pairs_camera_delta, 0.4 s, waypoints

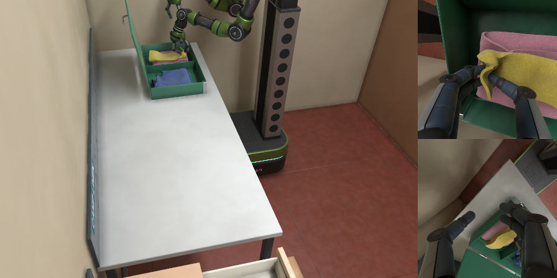R -211 -759 2382, -1 77 64, 88 31 -36, 42, tips 0 -31 146, 12 29 147, -12 29 147. L -158 -520 2306, 20 71 67, -95 31 -4, 1, tips 0 8 141, 12 -11 145, -12 -9 144. Base. Camera 1953, 1 -76 -65

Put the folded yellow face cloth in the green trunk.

R: position x=+0 y=+0 z=+0 grip=+1 thumb thumb_x=+0 thumb_y=-1 thumb_z=+0 index index_x=+0 index_y=+0 index_z=+0 middle middle_x=+0 middle_y=+0 middle_z=+0 | L: position x=+9 y=-2 z=+1 rotation rx=+1.6 ry=+4.1 rz=-5.0 grip=-1 thumb thumb_x=+0 thumb_y=-22 thumb_z=-13 index index_x=+0 index_y=+20 index_z=-10 middle middle_x=+0 middle_y=+19 middle_z=-10 | base forward=+0 left=+0 turn_left=+0.0
